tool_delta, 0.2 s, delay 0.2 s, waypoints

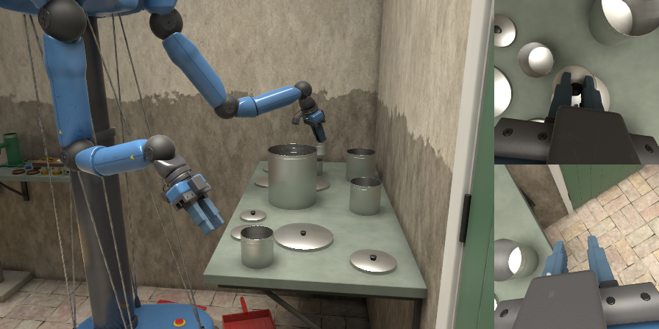R -93 413 920, 57 74 -36, -53 0 -85, 30. L 299 398 1741, 37 92 15, 39 0 -92, 16. Base. Camera 584, -1 28 96, 100 3 0

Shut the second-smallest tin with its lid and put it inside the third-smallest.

R500500500 L514426527502500497484 B500500500
